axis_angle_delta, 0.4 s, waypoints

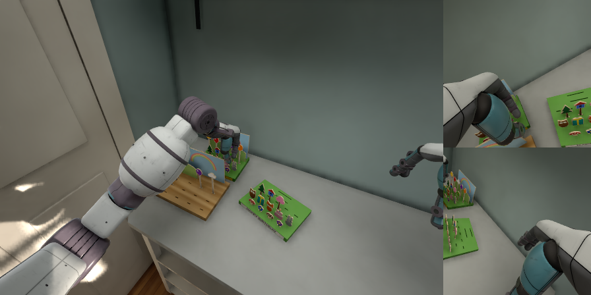R 546 -391 323, 0 0 -100, 100 0 0, 119, tips 21 -14 152, 30 130 154, 6 130 155. L 765 50 201, -3 -11 -99, -92 40 -2, 3, tips 21 -41 153, 24 -75 155, 9 -54 93. Base. Head 7 37. Camera 187 11 685, 79 10 -61, 13 -99 0

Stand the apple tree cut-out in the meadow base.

right position: 0.0 0.0 0.0; rotation: -0.93 0.36 0.00 0.1
left position: 3.3 16.6 -0.8; rotation: 0.12 -0.43 0.89 6.4; gripper: 0.3; thumb: 0.0 0.0 0.0; index: 0.0 -0.1 0.0; middle: 0.0 0.0 0.0
